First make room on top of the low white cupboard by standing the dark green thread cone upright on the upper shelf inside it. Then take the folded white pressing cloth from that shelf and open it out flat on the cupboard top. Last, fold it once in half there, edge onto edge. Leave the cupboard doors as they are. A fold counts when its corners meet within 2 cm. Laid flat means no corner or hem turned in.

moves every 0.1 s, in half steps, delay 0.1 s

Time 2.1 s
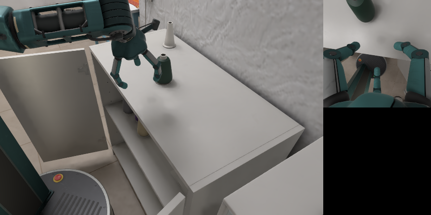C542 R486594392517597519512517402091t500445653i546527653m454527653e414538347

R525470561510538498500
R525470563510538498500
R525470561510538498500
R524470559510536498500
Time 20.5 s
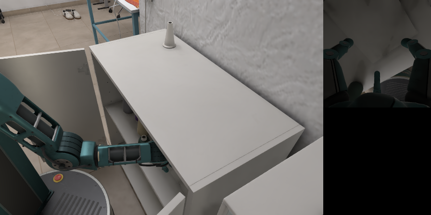C542 R524693371525597506438521424125t500430653i561535652m439535653e434632347

hold
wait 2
Re498512501
Re498520501
Re497524499
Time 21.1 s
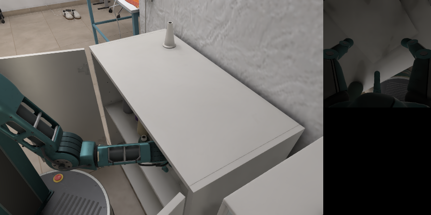C542 R524693372525597506438521424125t500430653i561535652m439535653e433634347

Re498526501
R500498500e498532501
Re500536500
Re500536500
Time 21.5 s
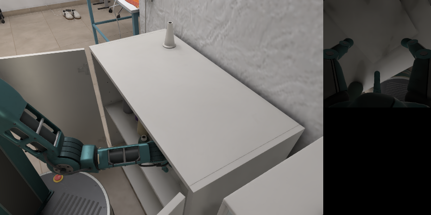C542 R524693372525597506438521424125t500430653i561535652m439535652e433639347

Re503538501
Re503540501
Re504542500
Re507542501
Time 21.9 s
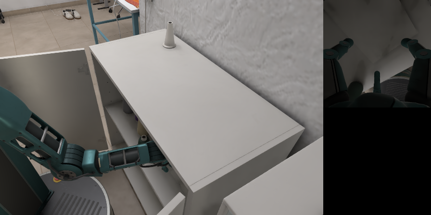C542 R524693372525597506439521424125t500430653i561535652m439535652e433647347

Re507542501
Re509540501
Re510538503
Re512538502
